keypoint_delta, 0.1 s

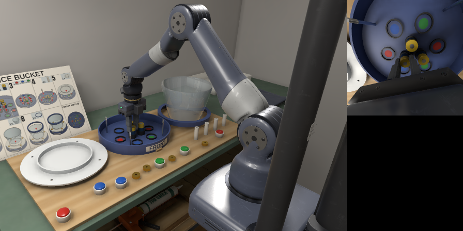R -146 520 977, -2 100 -1, 62 2 78, 25. Base. Camera 583, 2 42 91, 100 -4 0

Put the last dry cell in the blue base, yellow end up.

R500503500515500520485499482 B500500500
